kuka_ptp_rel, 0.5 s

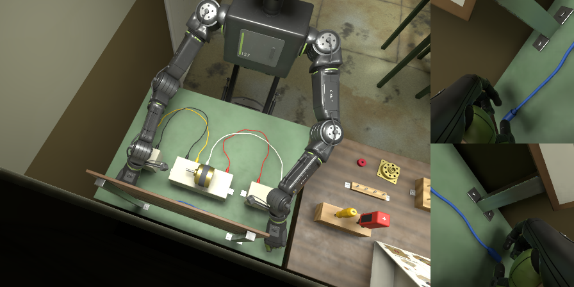R joints 56 20 -32 50 11 -63 6, 698 -340 20, 0 -37 -93, 100 0 -1, 13, tips 17 27 107, 17 66 108, 7 44 74, -10 40 66, -21 39 59. L joints 71 22 -75 47 35 -59 28, 706 282 18, 0 37 -93, -100 1 1, 13, tips 18 -27 107, 17 -67 108, 7 -43 74, -10 -40 66, -21 -39 59. Torso joints 406. Base. Camera 806 48 1057, -36 -10 -93, -33 95 2

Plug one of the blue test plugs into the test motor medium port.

R: PTP_REL {A1 0.48, A2 -2.05, A3 -0.46, A4 -5.69, A5 -1.00, A6 4.64, A7 0.34}
L: PTP_REL {A1 -1.72, A2 -1.38, A3 -0.10, A4 -2.88, A5 -1.57, A6 2.65, A7 1.26}
